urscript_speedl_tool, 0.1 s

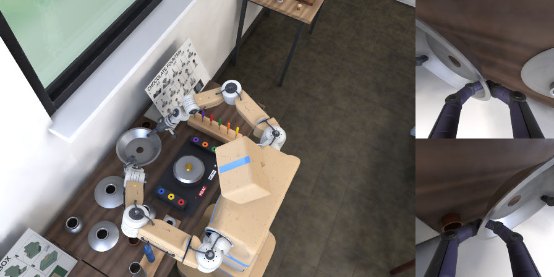R -218 1557 916, -68 73 -7, -42 -47 -77, 0, tips 0 -10 145, 0 5 145. L -309 1556 753, -30 73 61, -43 47 -77, 0, tips 0 7 145, 0 -7 146. Base. Camera 1647, 4 87 50, 100 -5 0

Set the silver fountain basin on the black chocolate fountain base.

speedl(in_tool([0.009, 0.014, -0.213, 0.00, 0.00, 0.00]), a=5) # right
rq_move(255) # right
set_thumb([0.000, 0.000, 0.000]) # right
set_index([0.000, 0.000, 0.000]) # right
speedl(in_tool([0.047, -0.131, -0.154, 0.00, 0.00, 0.00]), a=5) # left
rq_move(254) # left
set_thumb([0.000, 0.000, 0.000]) # left
set_index([0.000, 0.000, 0.000]) # left
set_base([0.000, 0.000, 0.00])
